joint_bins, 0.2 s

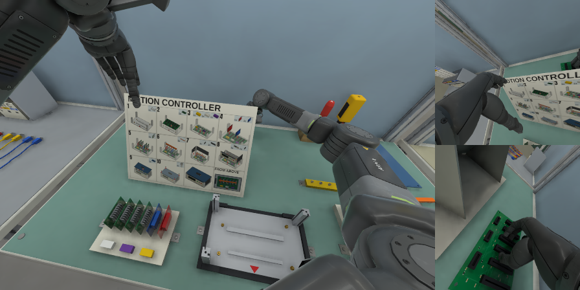R joints 73 51 -69 67 106 -61 -51, 585 -315 18, 2 3 -100, 56 83 4, 37, tips 15 21 124, 24 73 125, 6 73 125, -10 40 64, -21 39 58. L joints 103 11 -59 88 60 -112 63, 504 8 328, 0 0 -100, -100 0 0, 96, tips 15 12 123, 21 -106 124, 4 -106 125, -13 -107 122, -28 -104 102. Torso joints 271. Base. Camera 99 -34 504, 65 -29 -70, -38 -92 2

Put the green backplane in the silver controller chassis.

129 129 128 129 128 127 130 58 129 129 127 128 126 127 128 126 127 128 128 126 128 128 128 128 128 128 128 128 128 128 255 128 128 128 128 128 128 128 128 128 128 128 128 128 128 128 128 128 128 128
